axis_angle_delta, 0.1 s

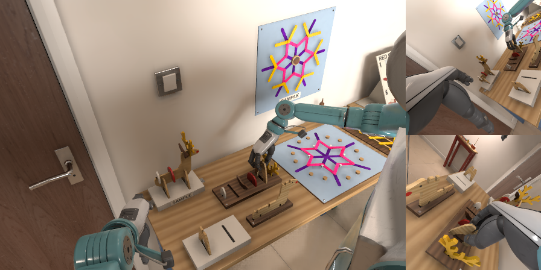R 478 -327 81, 0 0 -100, 42 91 0, 16, tips 15 32 124, 21 62 125, 4 63 125. L 496 197 287, 17 -19 -97, -62 74 -26, 96, tips 15 12 123, 21 -106 124, 4 -106 125. Base. Camera 131 407 833, 52 -61 -60, -80 -60 -7

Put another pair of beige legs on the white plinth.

right position: 0.0 0.0 0.0; gripper: 0.5; thumb: 0.0 0.6 0.0; index: 0.0 -0.5 0.0; middle: 0.1 -0.5 0.0
left position: 0.0 0.0 0.0
base: 0.0 0.0 0.0
